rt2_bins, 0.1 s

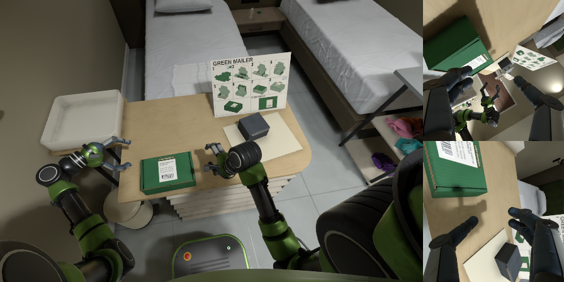R 453 -70 174, 71 34 -61, 67 -7 74, 52, tips 0 -36 146, 12 33 147, -12 34 147. L 519 259 180, 18 -83 -53, 80 -19 57, 72, tips 0 45 145, 12 -44 147, -12 -44 147. Base. Head -10 58. Camera 100 -11 864, 52 -9 -85, -17 -98 0

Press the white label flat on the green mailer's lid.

1 128 128 128 128 128 128 148 128 128 128 128 128 128 128 128 128 128 128 128 128 128 128 109 128 128 128 128 128 128 128 128 128 128 128 128 128 128
